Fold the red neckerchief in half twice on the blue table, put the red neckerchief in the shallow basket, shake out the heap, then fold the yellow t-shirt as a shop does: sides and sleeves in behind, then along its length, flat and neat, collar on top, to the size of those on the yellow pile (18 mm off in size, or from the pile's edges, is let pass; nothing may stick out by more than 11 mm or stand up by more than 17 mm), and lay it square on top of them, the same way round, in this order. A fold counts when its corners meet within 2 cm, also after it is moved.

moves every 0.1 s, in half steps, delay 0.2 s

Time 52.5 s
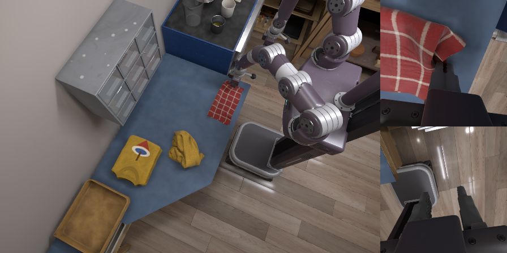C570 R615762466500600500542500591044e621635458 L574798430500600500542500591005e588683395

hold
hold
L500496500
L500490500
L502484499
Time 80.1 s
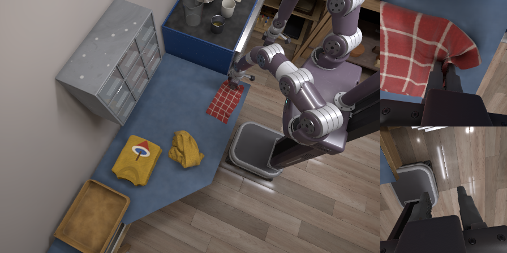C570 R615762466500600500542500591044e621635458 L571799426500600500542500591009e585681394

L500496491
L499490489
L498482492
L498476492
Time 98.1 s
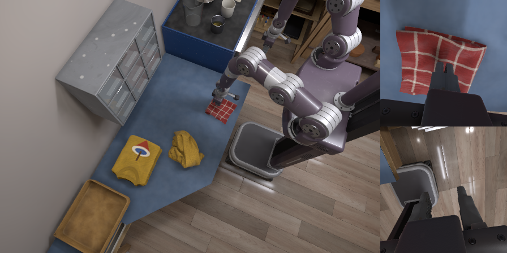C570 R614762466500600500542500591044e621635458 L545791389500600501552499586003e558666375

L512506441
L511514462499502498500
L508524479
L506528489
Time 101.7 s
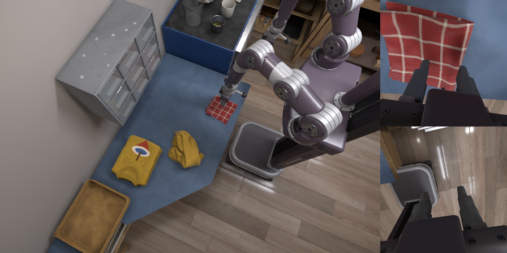C570 R615762466500600500542500591044e621635458 L555789398499600499552501585046e568665384

L503524501500500500503
L501530497
L499530498
L499524498
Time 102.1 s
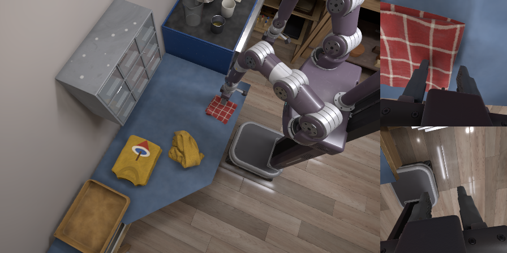C570 R614762466500600500542500591044e621635458 L557794401500600499552501585049e569671385

L501516497
L501508497
hold
L501502497502500499497
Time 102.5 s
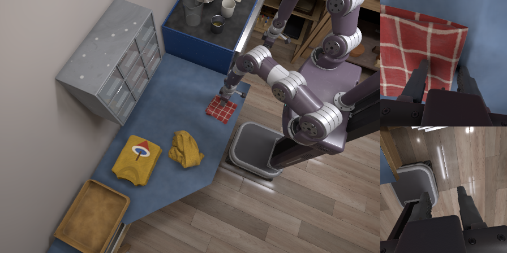C570 R615762466500600500542500591044e621635458 L556799401499600499552501586049e569675385

hold
L500504496502500499496
hold
L500504496500500500495
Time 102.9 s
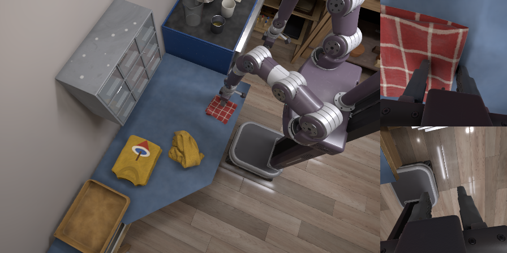C570 R614762466500600500542500591044e621635458 L556799400500600499552501586044e569675385

L499504494
L498502492502500499490
L498502490502500499490
L498504490502500499493
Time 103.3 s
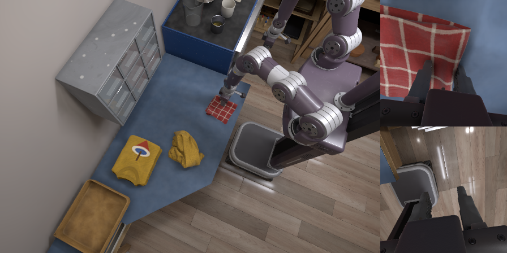C570 R615762466500600500542500591044e621635458 L556799400499600499552502586030e568674384

L498504490
L499504489500500500493
L499504487
L499504487500500500494
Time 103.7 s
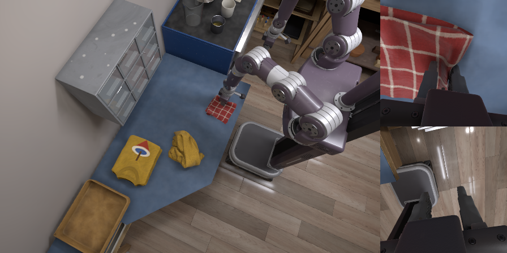C570 R615762466500600500542500591044e621635458 L555799399499600500552501586016e567674384

L499504487
L499504487499500498496
L497504488
L497504488500500500500
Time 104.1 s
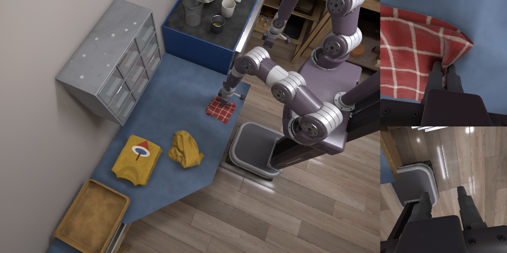C570 R615762466500600500542500591044e621635458 L554798398499600500552501586006e566674383

hold
L500504491
L500504491500500500490
hold
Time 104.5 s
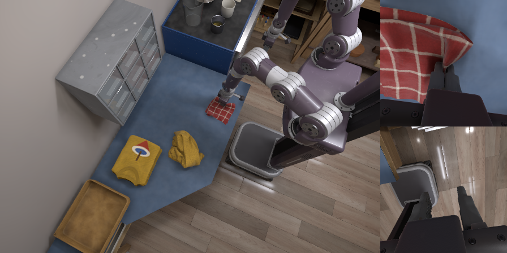C570 R615762466500600500542500591044e621635458 L554798397499600500552501586006e566674382

hold
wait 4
L500496491
L498486490
L496476491
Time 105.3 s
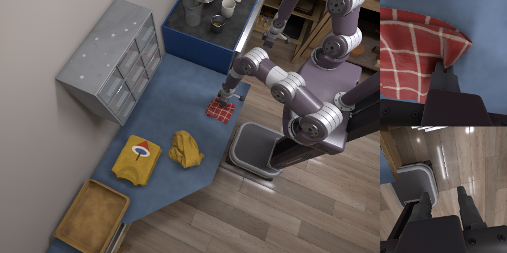C570 R615762466500600500542500591044e621635458 L554798396499600500552500586003e565674382

L498470490
L498468490
L498468490
L496468491
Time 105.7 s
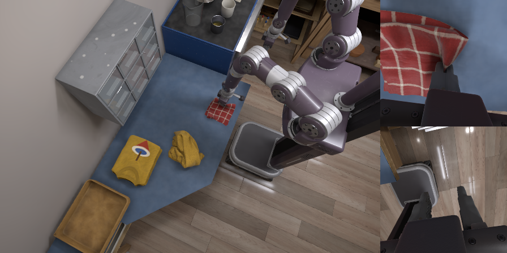C570 R615762466500600500542500591044e621635458 L553793394499600500552501586003e564668381

L496470491
L498476492
L498482492
L498490496502500499500
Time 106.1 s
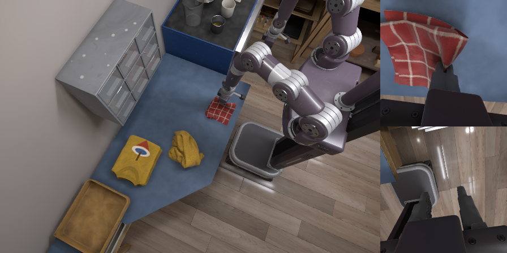C570 R614762466500600500542500591044e621635458 L552787392499600500552501586003e564662379

hold
hold
hold
L498490490
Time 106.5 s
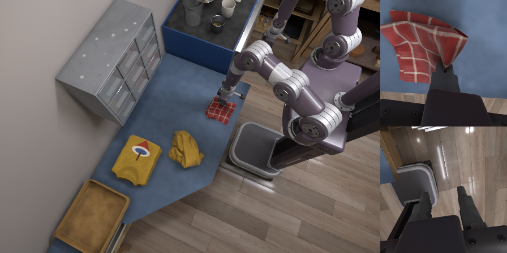C570 R615762466500600500542500591044e621635458 L551786392500600500552500586003e563661379

L493482481
L491476476
L488470475
L487466473
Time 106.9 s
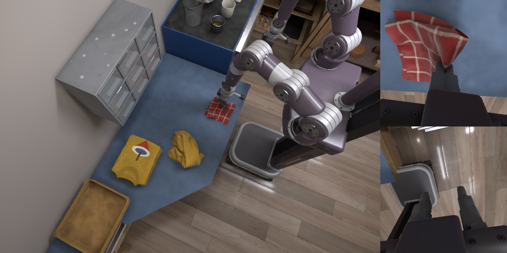C570 R615762466500600500542500591044e621635458 L550783390500600501552500586003e562657377

L487466473
L486462476
L487460477
L490460478
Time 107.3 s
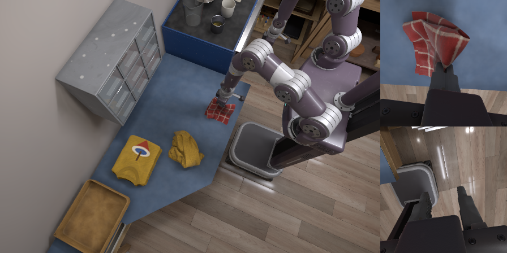C570 R615762466500600500542500591044e621635458 L547776385500600501552500586003e560650372

L491462482
L493460486
L493456490
L494452492
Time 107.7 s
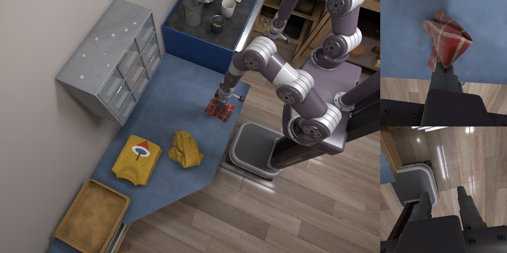C570 R615762466500600500542500591044e621635458 L545768381500600501552500586003e560642367

L494448492
L494448492
L494448492
L495452494
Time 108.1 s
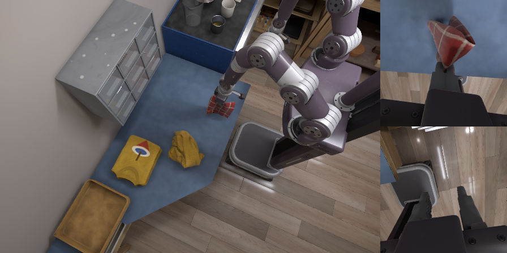C570 R615762466500600500542500591044e621635458 L543756379499600501552500586003e563633363

L496454495
L496462495
L498472496
L501486497
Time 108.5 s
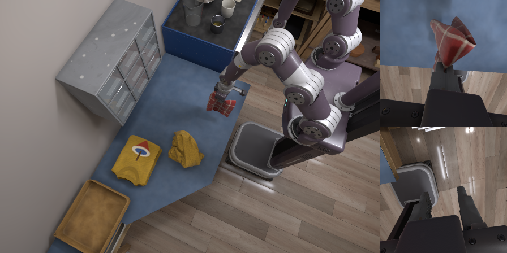C570 R615762466500600500542500591044e621635458 L542747378499600501552500586003e566626360

hold
hold
hold
hold
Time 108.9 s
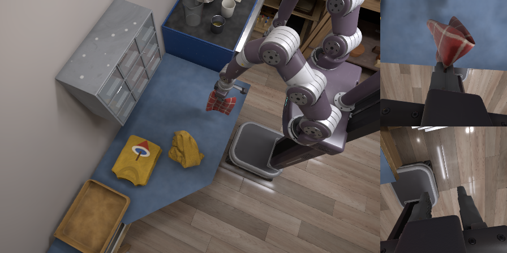C570 R614762466500600500542500591044e621635458 L542744378500600500552500586003e567625359

L501498497
hold
B500501500
B500506500
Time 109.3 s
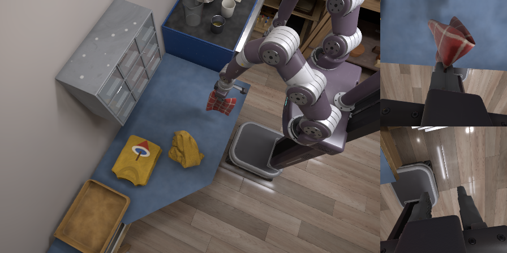C570 R615762466500600500542500591044e621635458 L542744378500600500552500586003e567625359

B500513500
B500521500
B500529500
L499498494 B500536500
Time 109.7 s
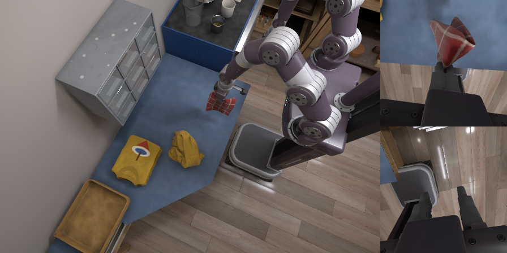C570 R612762462500600500542500591044e618635453 L540744374500600500552500586003e564625354

B500543499
B500549499
B500555500
B500559500
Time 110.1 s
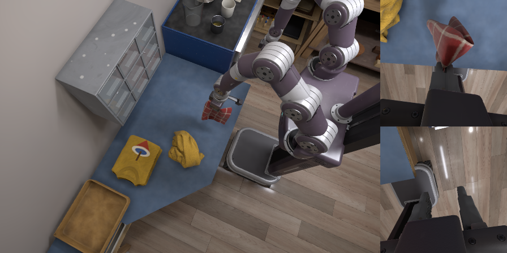C570 R606762447500600500542500591044e611635437 L533744360500600500552500586003e557624338

B500563500
B500566500
B500569499
B500571499
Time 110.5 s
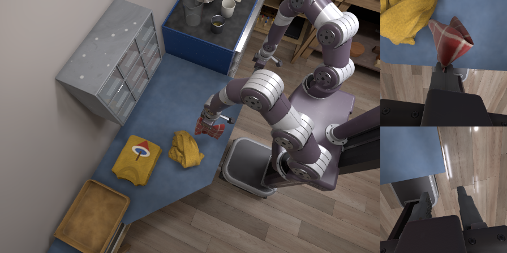C570 R595762424500600500542500591044e599635413 L522744336500600500552500586003e545624313

B500572500
B500572500
B500570499
B500568499
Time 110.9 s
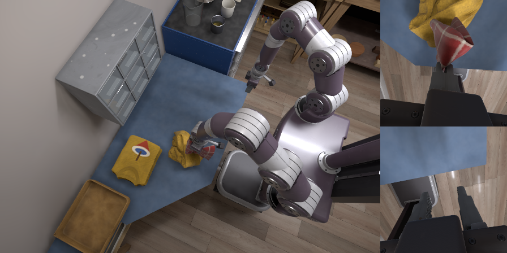C570 R580762392500600500542500591044e586635385 L507744305500600500552500585003e532624285

B500566500
B500562500
B500558500
B500553500
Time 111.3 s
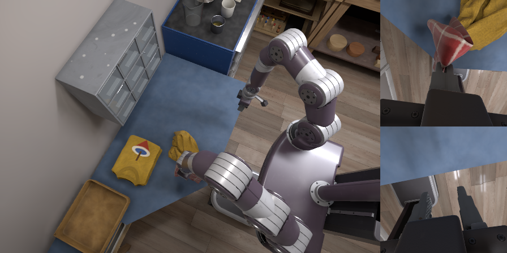C570 R569762369500600500543500590044e574635359 L496744282500600500552500585003e520624260

B500547500
B500541499
B500534499
B500526500
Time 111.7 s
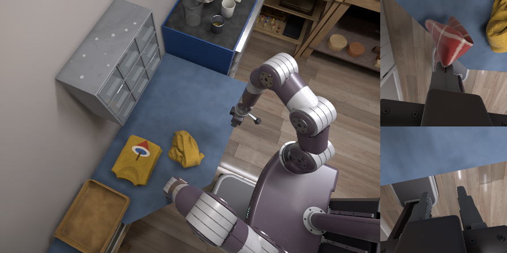C570 R559761347500600500543500590044e565635340 L486744260500600501552500585003e511624241

B500518500
B500511500
B501505499
B507507492
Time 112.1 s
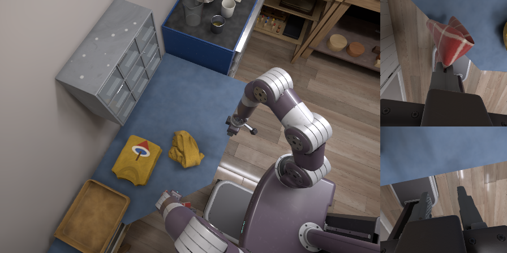C570 R555761339500600501543500590044e562635332 L482744252500600501552500585003e507624233

B516516480
B526526467
B534533457
B540539450
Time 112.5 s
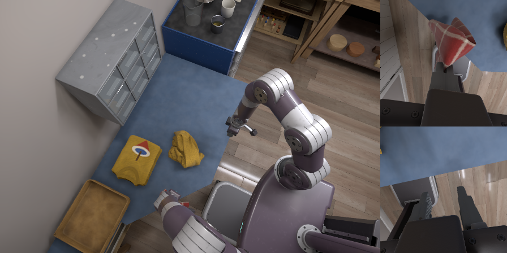C570 R554762339499600500548500588044e559635330 L476744256499600500557501582003e499625234

L497502499499500498500 B543542445
L501500502 B544542445
B542540447
B537536453
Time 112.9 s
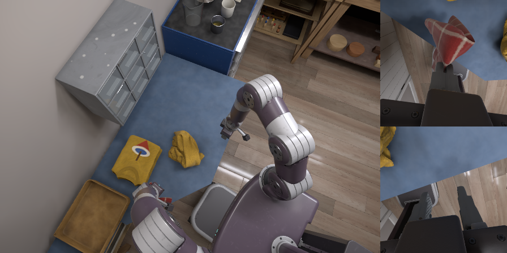C570 R547762335500600500559500580044e551635327 L458745264500600500568500574003e476625242

B530529462
L506496497 B521521473
B512512485
hold
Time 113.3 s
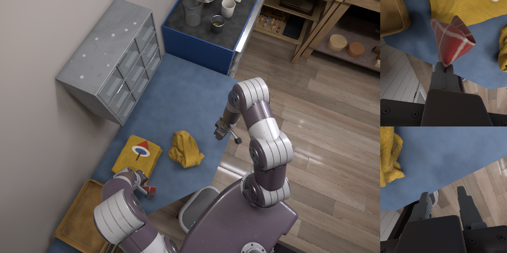C570 R540762334500600500570500571044e545635325 L443745276501600500577500563003e461625250

hold
hold
hold
hold
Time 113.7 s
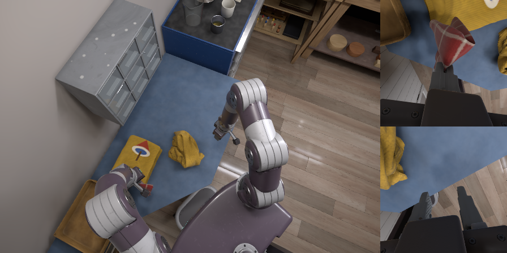C570 R541762334500600500571500571044e544635325 L443744277500600500578500563003e460624250

hold
hold
hold
hold
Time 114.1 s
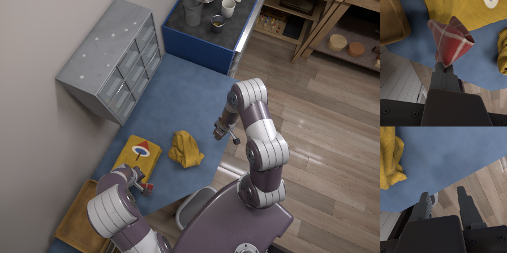C570 R541762334500600500571500571044e544635325 L442744277500600500578500563003e459625250

hold
hold
hold
hold
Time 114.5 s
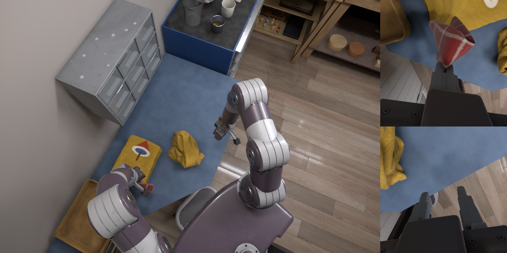C570 R541762334500600500571500571044e544635325 L443744277500600500578500563003e459625250

hold
L477498480500496500500
L453498465500490500500
L439500456500486500500
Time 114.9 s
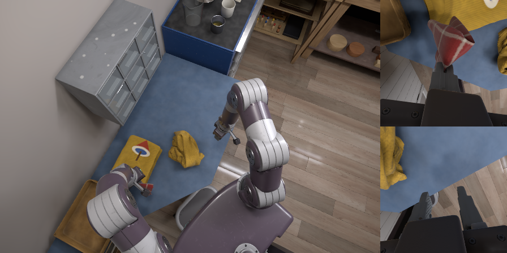C570 R541762334500600500571500571044e544635325 L442744276500600500578500563003e458625249

L433500454500486500500
L431500451500486500500
L428500448500486503500
L426500447500484503500
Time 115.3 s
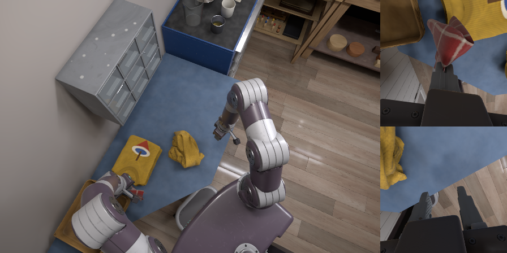C570 R541762334500600500571500571044e544635325 L429744267501600500571499571003e449625243

L425500445499484501500
L421502444499484501500
L422502442499486501500
L422502442499484501500
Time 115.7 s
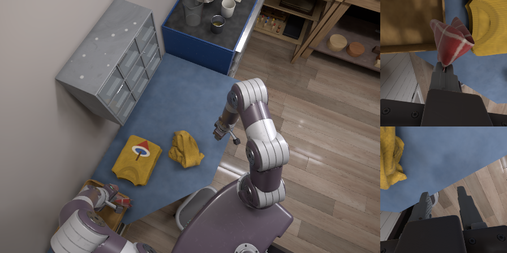C570 R541762334500600500571500571044e544635325 L412745256501600500562499578003e439628234

L423502444500484503500
L428502445500486503500
L431502445499488501500
L433502448499488501500
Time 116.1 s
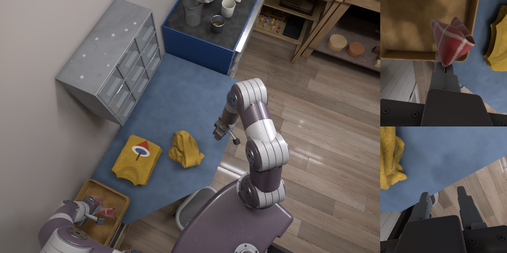C570 R541762334500600500571500571044e544635325 L395746244500600500553500585003e431632225

L439504451501490501500
L446504455501492501500
L453504456499492501500
L460504461499494501500
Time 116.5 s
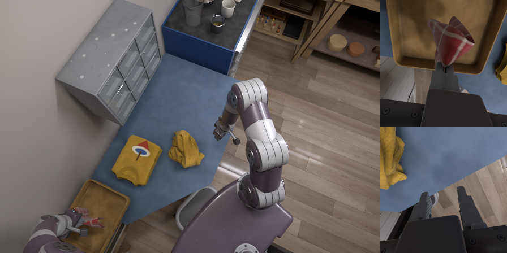C570 R541762334500600500571500571044e544635325 L381747233501600501546499589003e425638218

L467506465
L476508468
L480512469
L482520470
